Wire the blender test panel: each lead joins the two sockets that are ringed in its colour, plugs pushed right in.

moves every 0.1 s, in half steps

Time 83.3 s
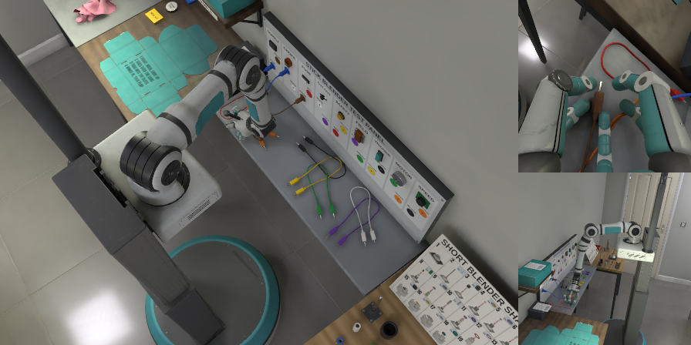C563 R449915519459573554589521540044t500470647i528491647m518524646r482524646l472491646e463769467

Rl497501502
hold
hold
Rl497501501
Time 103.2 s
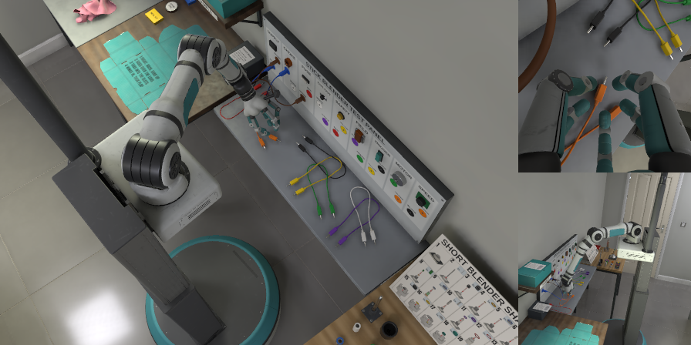C563 R479907506546580461420519444044t500470647i528491647m518524647r483524647l472491647e437769479

hold
R502510491502500504500
R505524488503498505500
R506530487503498505500
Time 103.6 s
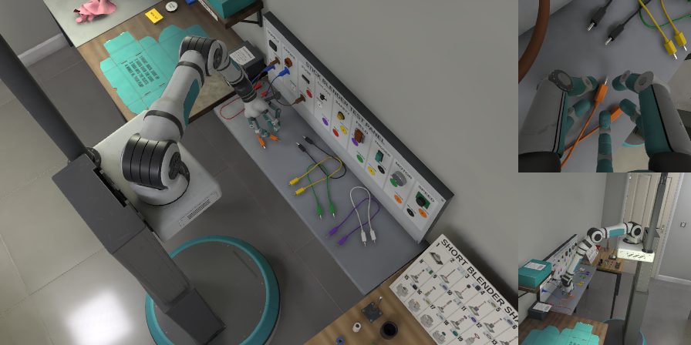C563 R479909505544581462419518443044t500470647i528491647m518524647r483524647l472491647e438771479

R505530491505500504500
R504524493503500503500
R500518494
R498508496
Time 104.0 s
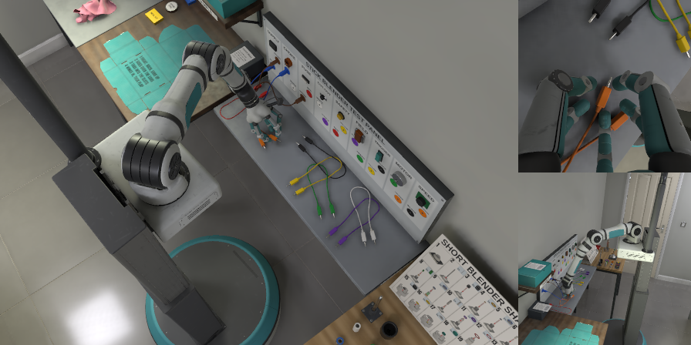C563 R480915504543583464419517443044t500470647i528491647m518524647r483524647l472491647e439775478

R496504492
R496500486
R497500485498500499500
R502498488498500496500r499501500
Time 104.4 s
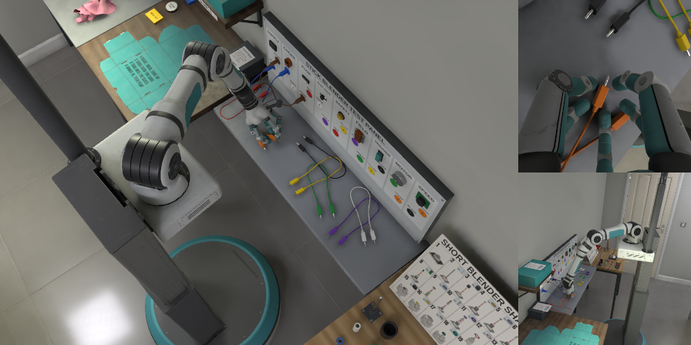C563 R479916503543583464419517443043t500470647i528491647m518524647r483523647l472490646e439775478

R506498492497500495500
R509500495495500496500r498501500
R507500498497500497500
hold
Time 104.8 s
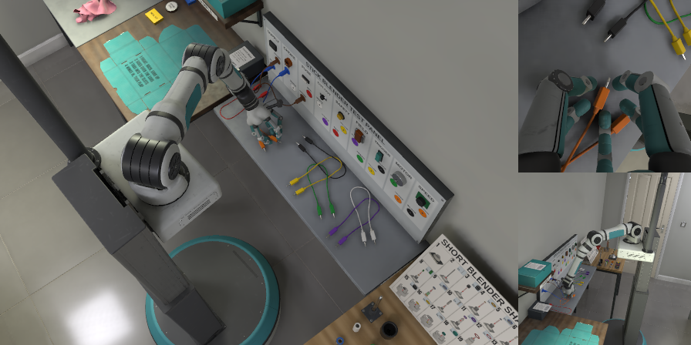C563 R481916502545580462420518443044t500470647i528491647m518524647r483524646l473491646e439776478

R503500497500500497500l498500501
hold
hold
R501494498r498501501l497500501
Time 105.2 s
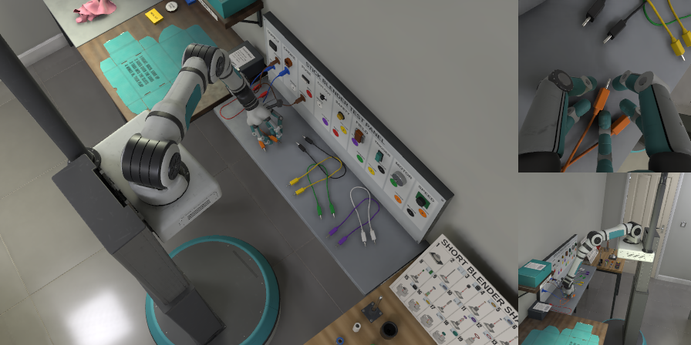C563 R481916502546580461420518443043t500470647i528491647m518524647r483524646l473491646e439777477

R501486498
R499476502
R496470505r501500500l500500499
R493468512
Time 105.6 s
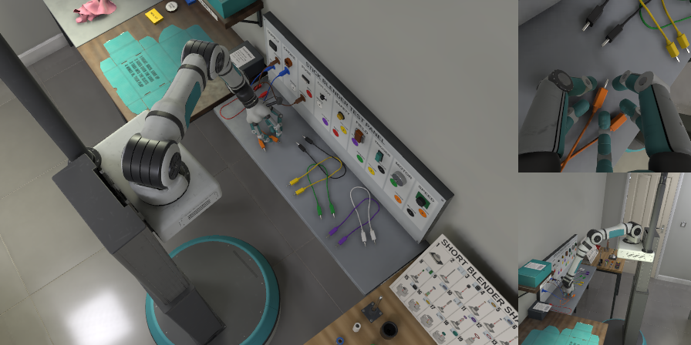C563 R481912503546580462420519443044t500470647i528491647m518524647r482525647l470491647e438773478

R491472514l501500500
R491478514
R494482510
hold
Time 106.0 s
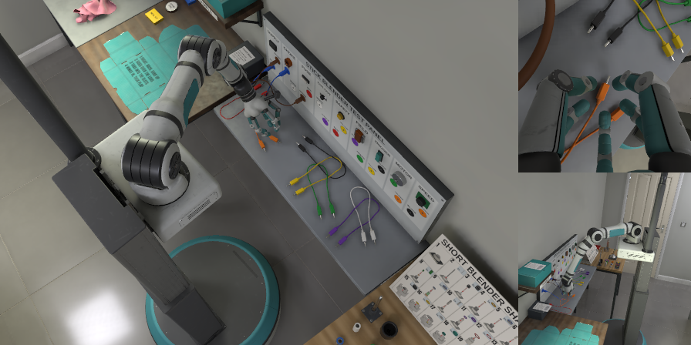C563 R479907506546580461420519443044t500470647i528491647m518524647r482525647l471491647e437770479

hold
hold
hold
R502504491497506497500
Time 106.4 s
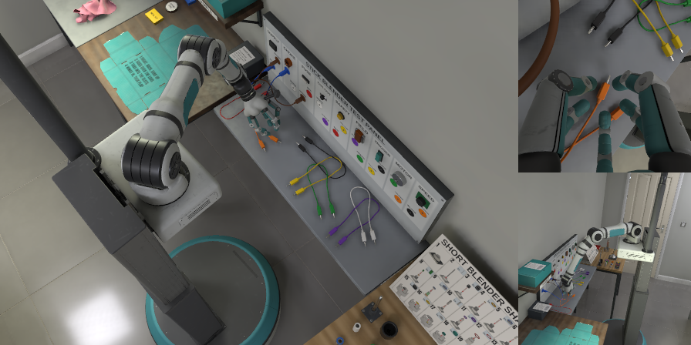C563 R479907506546580461420519443044t500470647i528491647m518524647r482525647l471491647e437769479

R504512485494510495500
R508520478494514492500
R509524476492514491500
R510526479494510492500
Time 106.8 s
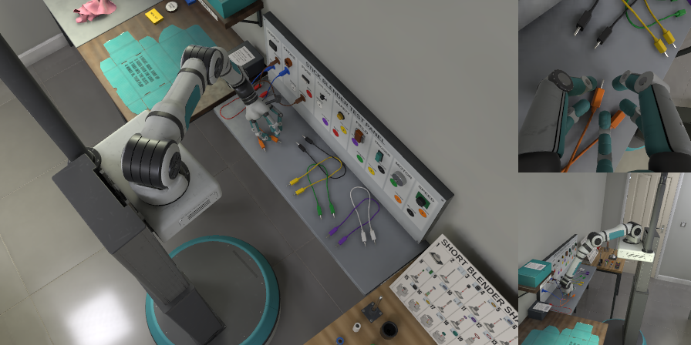C563 R481912502546574452416520450044t500470647i528491647m518524647r482525647l471491647e437778478

R506522487497506495500
R502516491
R501512493
R501506496500500500500
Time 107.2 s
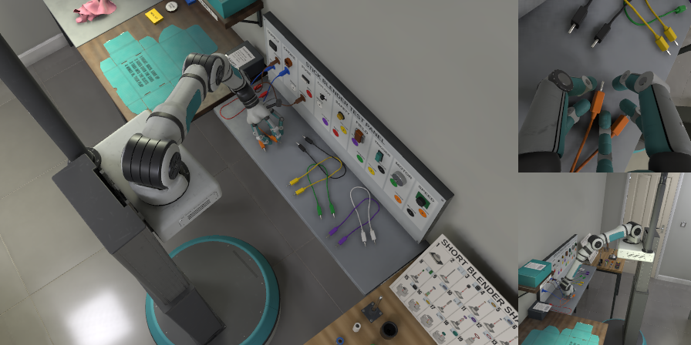C563 R482915501547573451415521451044t500470647i528491647m518524647r484524646l473491646e437785476

hold
hold
R500504497t500502500i498501500m499498500r500498500l501501500
R500506497t500506500i495502500m497495500r502495500l504502500
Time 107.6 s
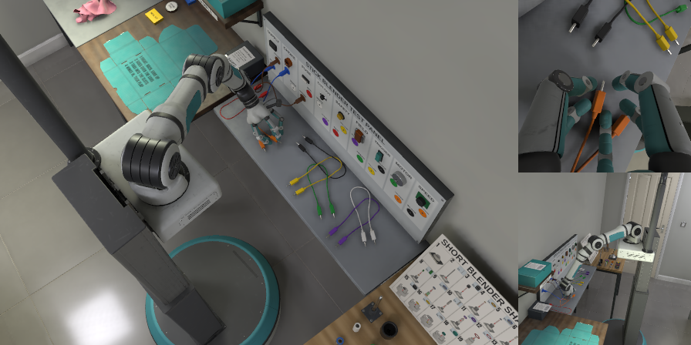C563 R481916501547573450415521452041t500471647i528491647m517524647r486523646l475491646e437786476

Rt500509500i492503500m495493500r503493501l507503501
R501502496t500506500i495501500m496496500r501496501l502502501
Rt500506500i494502500m496495500r501496501l503502501
Rt500502499i496501499m498497499r501497499l503502499
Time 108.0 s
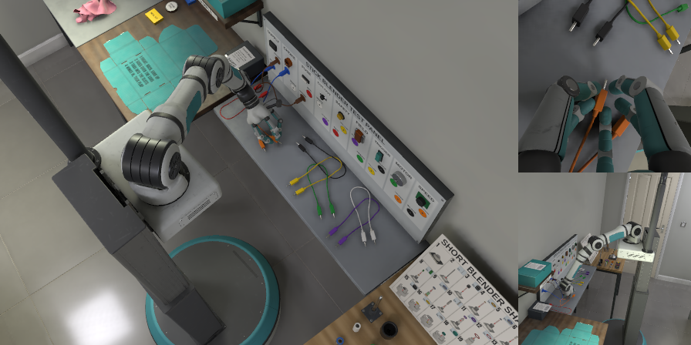C563 R482916501547573450415521452026t500480647i521493647m513518647r489518647l480492647e437786476

Rt500510494i486505492m491488492r507488492l513505492
R500498497500502500500t500517489i476508483m485480483r514478483l524509483
Rt500521486i472509478m483476478r517473477l529512477
R500498497500500500500t500515490i480507484m487482484l524514480
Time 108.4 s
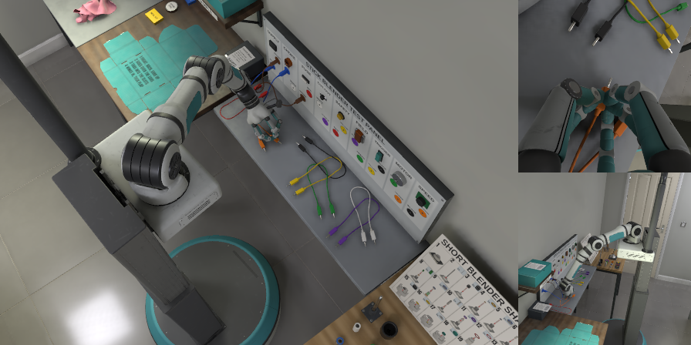C563 R482916501546573450415521452006t500489641i507497639m505507639r496513642l488491642e437787475

Ri483506486m488484486r511477482
Rt500508495i489504492m492489491r507483488l517513487
R500496497t500506496i492503494m494491493r505485490l515512489
R497488495
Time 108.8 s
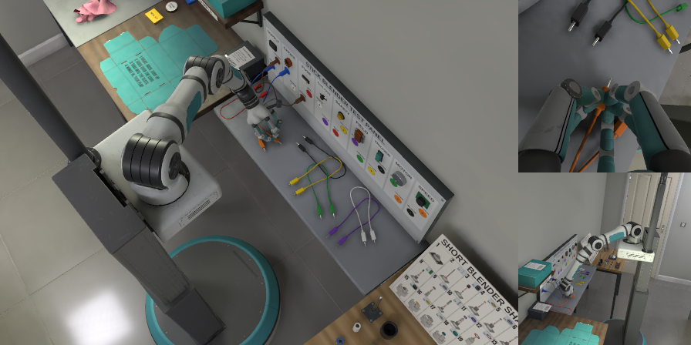C563 R481916501546573450415521452007t500489641i508497639m505507640r496513642l488491643e437787475

R492476494r505484490
R483462489i491504494
R475446487
R469430484498498499500
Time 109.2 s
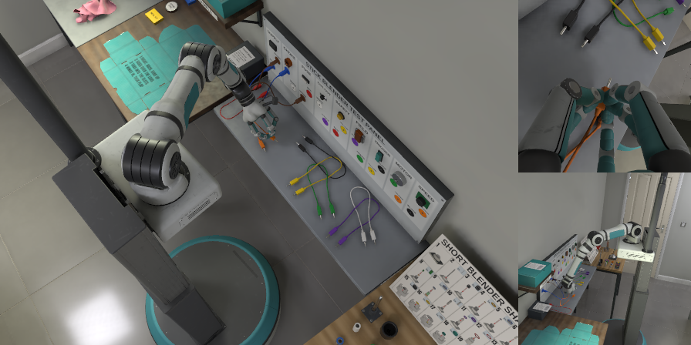C563 R477907499547573450415521452007t500489641i508497639m505507640r496513642l488491643e436776478

R466416487498496499500t500508495i489504492m493490492r506482489l517513487
R471406494497494497500t500510494i486505490m491487489r508480486l519514484
R479400500494492495500t500512492i483506487m489485487r509477483l522515481
R486396507492490494500t500513491i482506486m488484485r510476482l523515480
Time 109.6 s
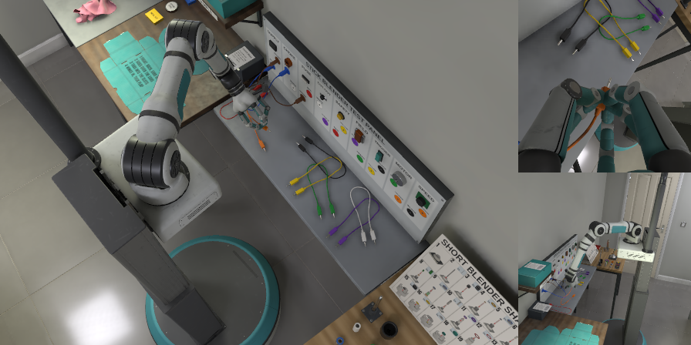C563 R472887498552570451419522446006t500489641i507497639m505507640r496513642l488491643e431756480

R493394512494490495500i483506486
R496394515494488495500
R497396519494486495500
R498398524495484496500l523516479
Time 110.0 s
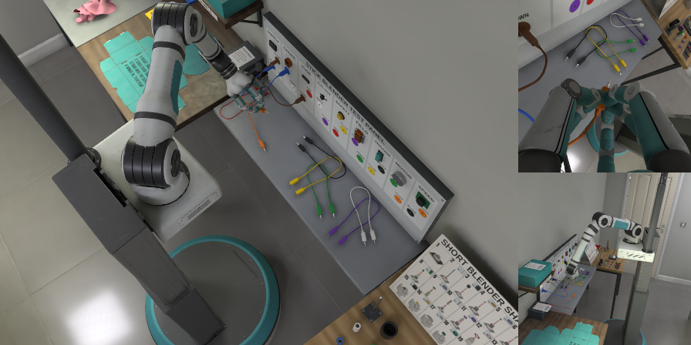C563 R471864503559567454425523438006t500489641i507497639m505507640r496513642l488491643e427738478

R501398530498484496500r509476482
R504400532500482497500t500508495i489504492m492489491r505481488l517514486
R506400536500480500500t500506496i492503494m494491493r503484490l515513488
R508400538500480500500
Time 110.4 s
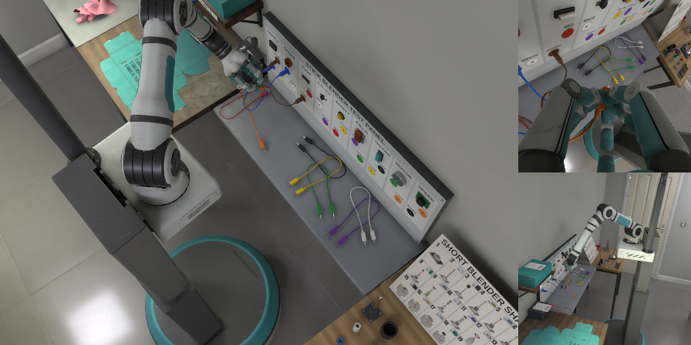C563 R472843511565566463435523428007t500489641i507497639m505508640r495513643l488491643e424722472

R506400536498480499500r504483490
R506402536498480499500
R504402535500480500500
R507408529500478500500
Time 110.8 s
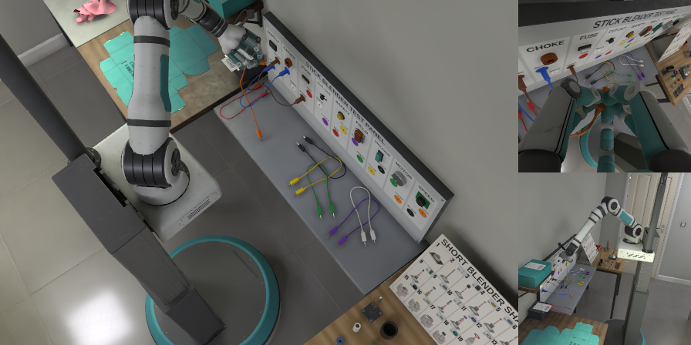C563 R474822520570566473447523418007t500489641i507497639m505508640r495513643l488491643e422710465

R506418521500474500500
R505432507500472500500r503483490
R505444497501468498500
R506454490501466498500
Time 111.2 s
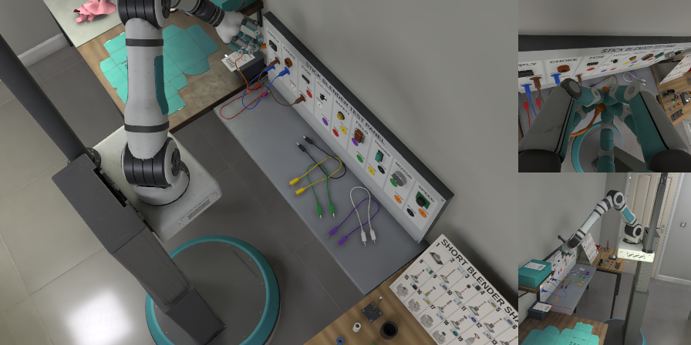C563 R475810522574566487464523410007t500489641i507497639m505508640r495513643l488491643e421698455

R504460483500466500500
R504464480500464500500
R505464481500464500500
R505466481500466500500
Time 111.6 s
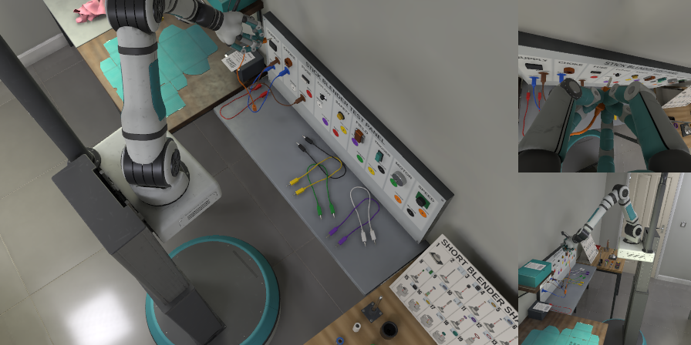C563 R476801519575566510492523403007t500489641i507497639m505508640r495513643l488491643e420688443

R504470483500470500500r503482490l515514488
R502476486500476500500
R502482488500484500500
R502490491500492500500
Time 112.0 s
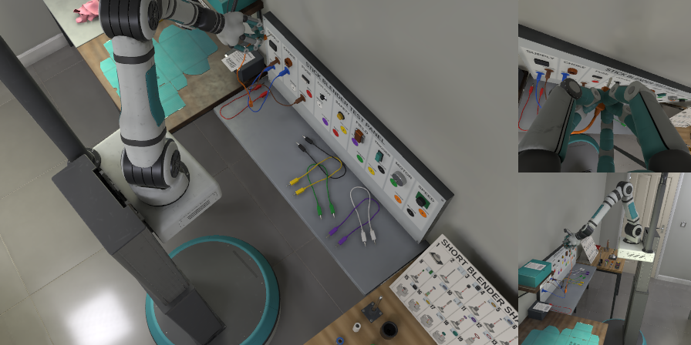C563 R477797517573566521507523403007t500489641i507497639m505508640r495513643l488491643e421683434

hold
R500498497
hold
hold
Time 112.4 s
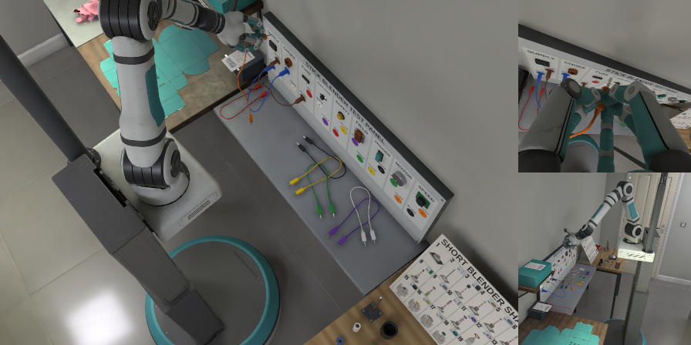C563 R477797517572566522508523403007t500489641i507497639m505508640r495513643l488491643e421682433

hold
hold
hold
hold
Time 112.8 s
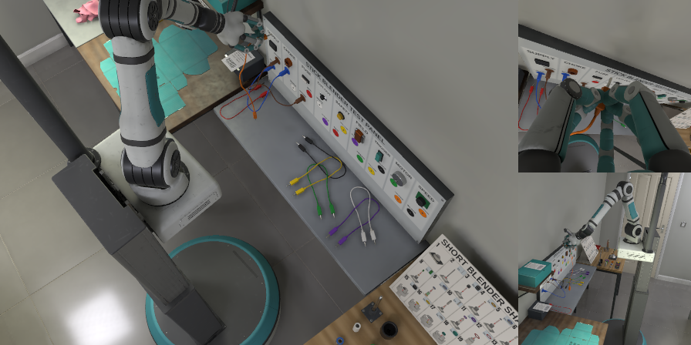C563 R477797517572566522508523403007t500489641i507497639m505508640r495513643l488491643e421682433

hold
hold
hold
hold
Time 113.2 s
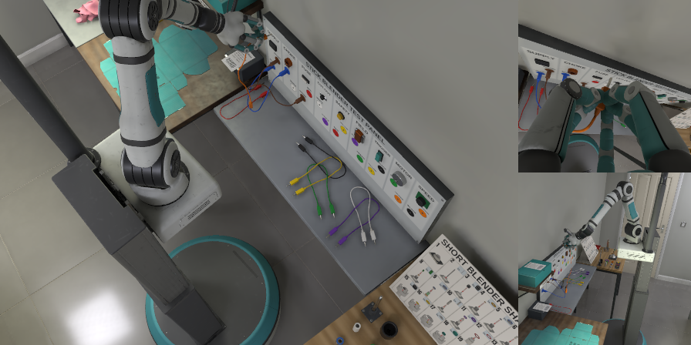C563 R477797517572566522508523403007t500489641i507497639m505508640r495513643l488491643e421682433

Rr502482490
hold
Rl515515487
Ri491504494m494491493
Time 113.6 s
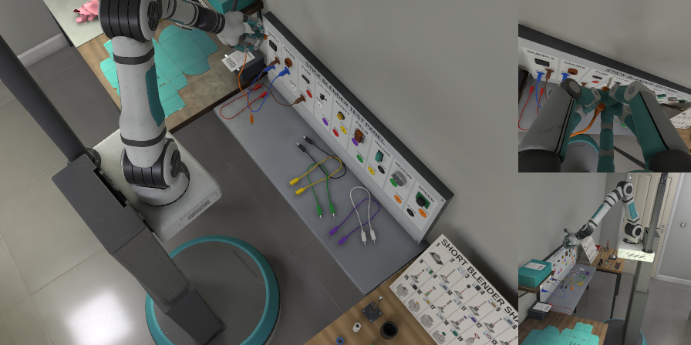C563 R477797517572566522508523403007t500489641i507497639m505508640r495513643l488491643e421682433

Ri490504493m493490492r503481489l516515486
Rt500508496l517515486
Rt500508495i489504492m493489491r504480488l517516485
Rt500509495
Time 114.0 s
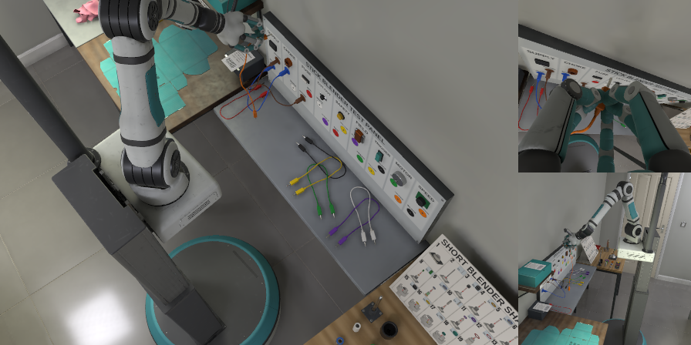C563 R477797517572566522508523403007t500489641i507497639m505508640r495513643l488491643e421682433

hold
hold
hold
hold
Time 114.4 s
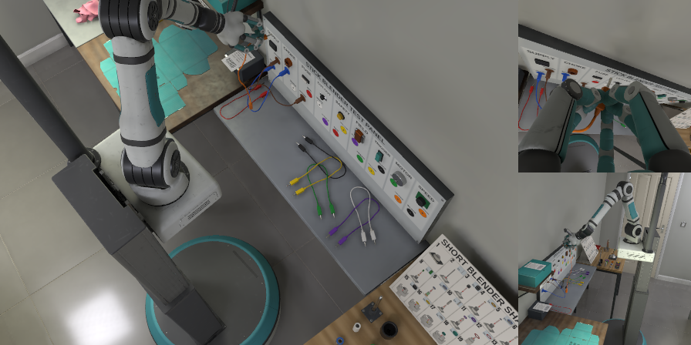C563 R477797517572566522508523403007t500489641i507497639m505508640r495513643l488491643e421682433

hold
hold
hold
Rr503480488
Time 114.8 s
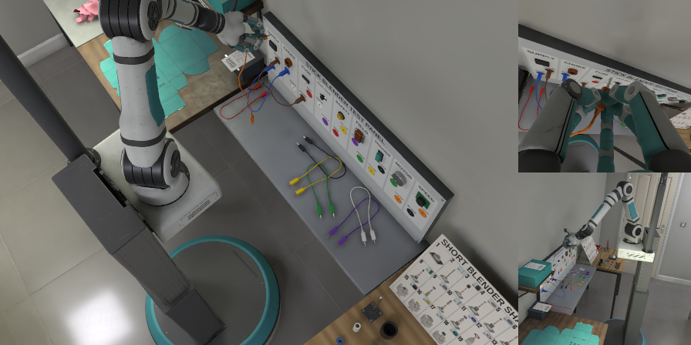C563 R477797517572566522508523403007t500489641i507497639m505508640r495513643l488491643e421682433

hold
hold
hold
R511498481500494500500
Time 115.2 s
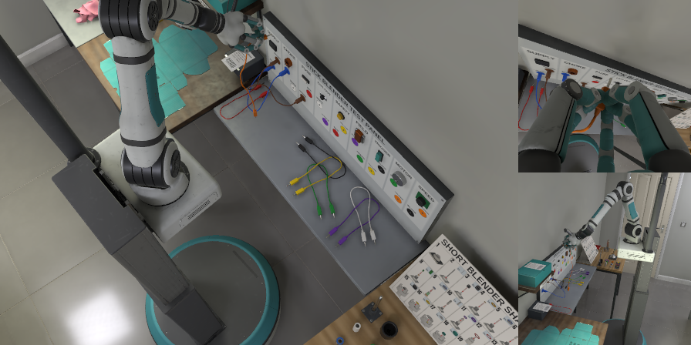C563 R477797517572566522509523403007t500489641i507497639m505508640r495513643l488491643e421682433

R521500463500490500500
R536498442502486501500
R546500426502482501500
R552500416500478503500
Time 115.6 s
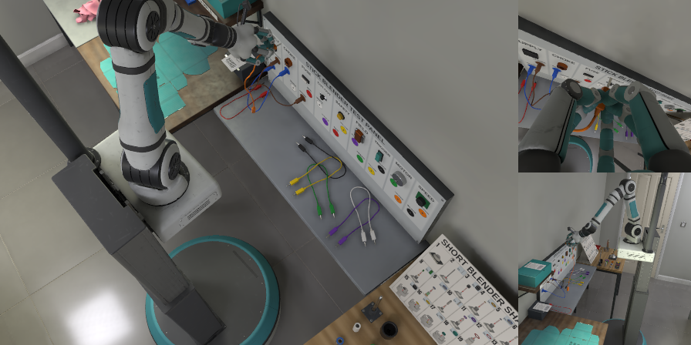C563 R485797505569566531520523405007t500489641i507497639m505508640r495513643l488491643e423679424

R556502411497476503500
R560502410496478505500
R559502411496480507500
R555502419498486506500t500509494i487505491m492488490r504478487l519517483
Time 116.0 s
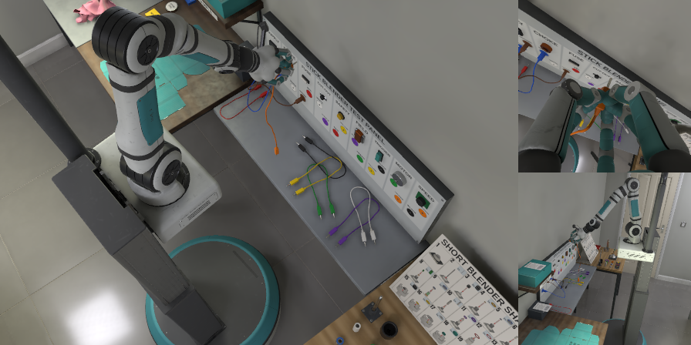C563 R498798486560570540534523409007t500489641i507497639m505508640r495513643l488491643e425675410

R553502424497492503500
R551502430496494502500
R548502433
R547502438
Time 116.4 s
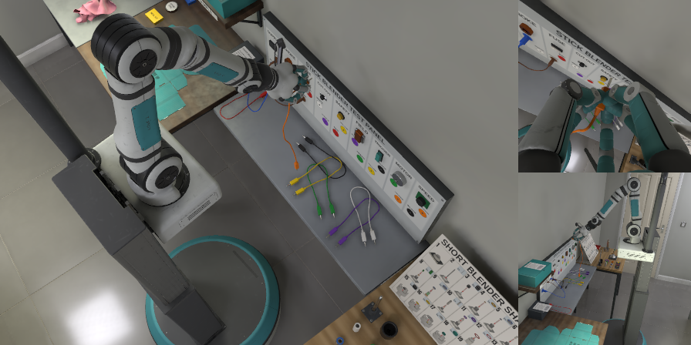C563 R507798473558571540536522409007t500489641i507497639m505508640r495513643l488491643e425674404

R549502439
R547502438
R547500438
R548500436
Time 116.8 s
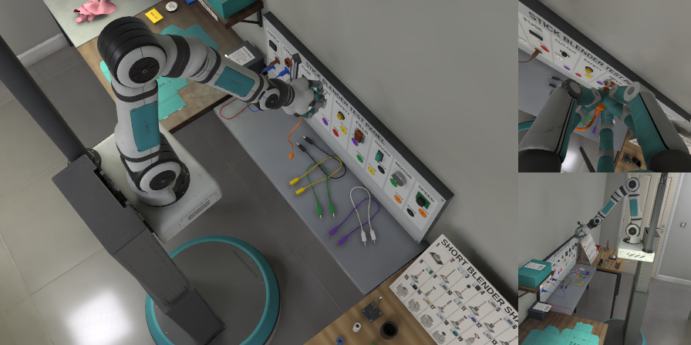C563 R518799459558571540537522409007t500489641i507497639m505508640r495513643l488491643e428674402

R550502435
R552502432501500498500
R557500423503500497500
R562502417503500497500
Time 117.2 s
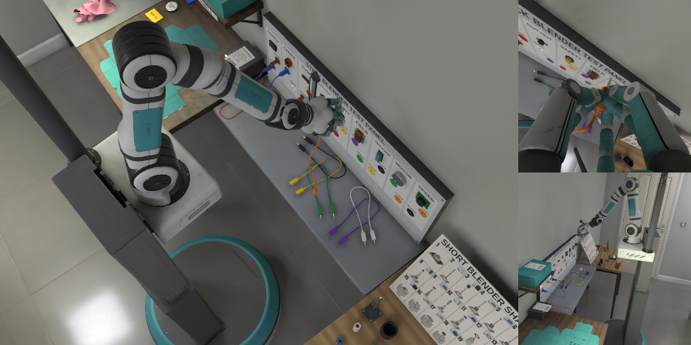C563 R531800444558570541537523410007t500489641i507497639m505508640r495513643l488491643e434675400

R564504415502500494500
R565508416504500493500
R565512419504500493500
R567516423
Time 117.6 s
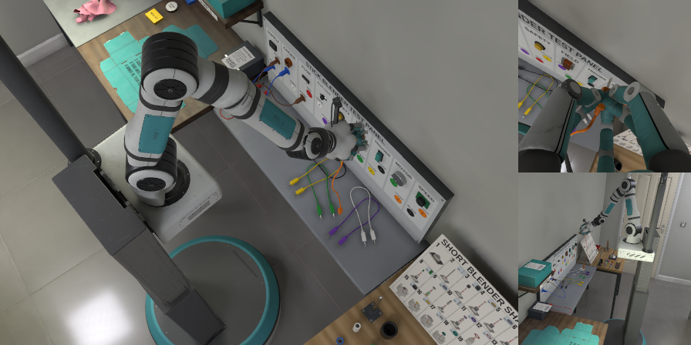C563 R543802428561566543538524411007t500489641i507497639m505508640r495513643l488491643e445678396

R570520426
R572522427
R572524427
R570524429
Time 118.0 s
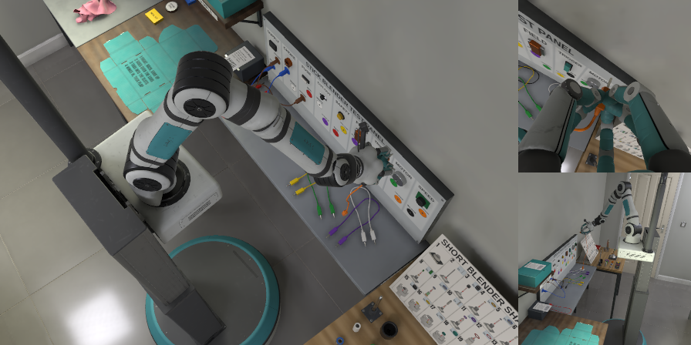C563 R561808411561566544538523411007t500489641i507497639m505508640r495513643l488491643e459685390

R566524430
R555528434t500510493i486505489m491486488r504477485l520518481
R535538443
R507548454
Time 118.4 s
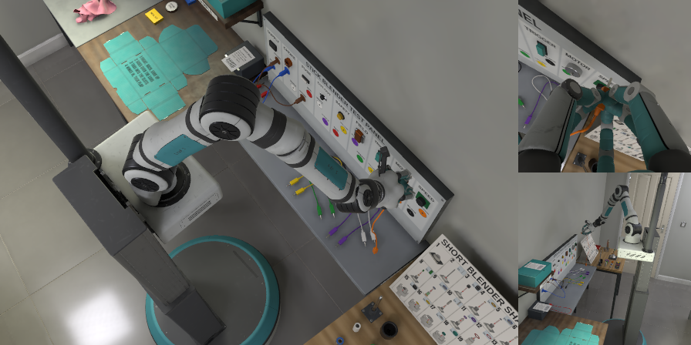C563 R572816397561566543538523411007t500489641i507497639m505508640r495513643l488491643e470693383

R477560465t500511492i485505488m490485487r505475484l522519479
R459570474
R453580479
R457586480
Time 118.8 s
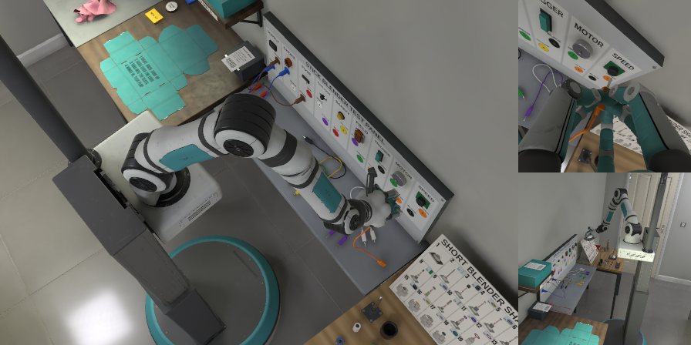C563 R565829392561566543538523411006t500490641i507498639m505508640r495513643l488491643e476700378

R468592479500502500500r511478482l522513482
R480594486
R491596498499502502500
R501594514497504503500
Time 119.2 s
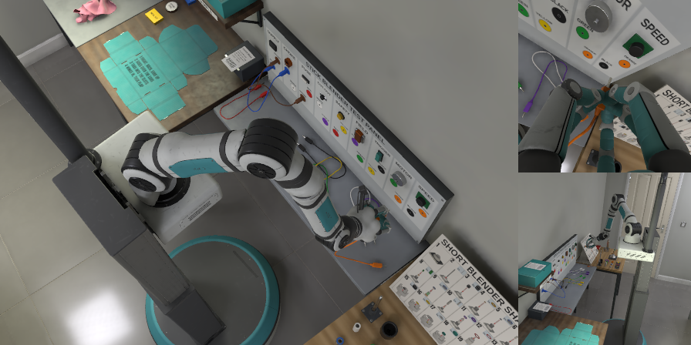C563 R561853390561567542537523410006t500490641i507497639m505508640r496513642l488491643e486714373

R507592532497506503500t500509494i488504491m491488490r509481486l519513485
R509588542497506503500t500511492i485505488m490485487r510478483l521514482
R513584547496506505500t500513491i483506486m489484485r511477481l523514480
R516578550496506505500
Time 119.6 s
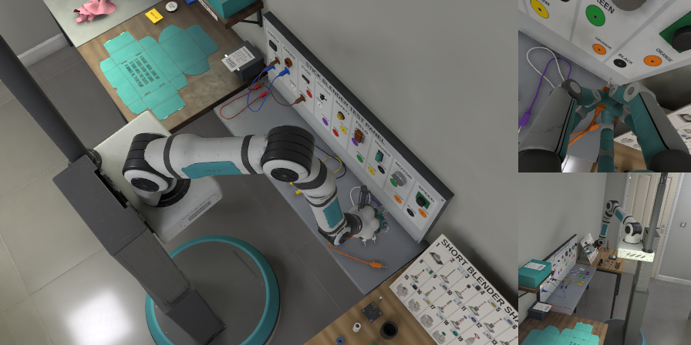C563 R564872399561569538532523408006t500490641i507497639m505507640r496513642l488491643e496730378

R518568550
R522556545499504502500
R526540540
R523526535
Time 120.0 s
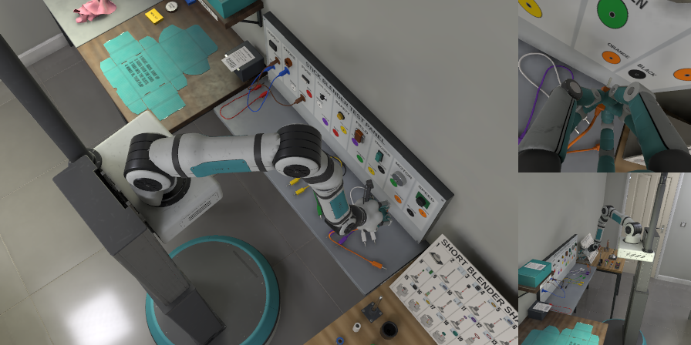C563 R570884408561570537530522407006t500490641i507497639m505507640r496513642l489491643e501742386

R517518527t500511492i485505488m490485487r510478483l521514482
R510510516t500506496i492503494m494491493r506484489l515511488
R505502507
hold
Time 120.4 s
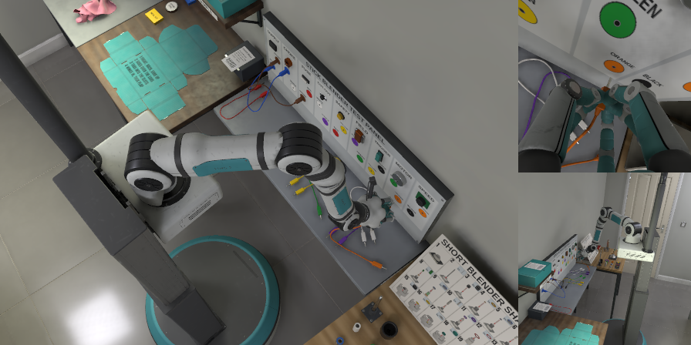C563 R572886411561570536530522407007t500489641i507497639m505508640r496513642l488491643e502746389

Rl515511489
hold
hold
Rr506484489
R496498502
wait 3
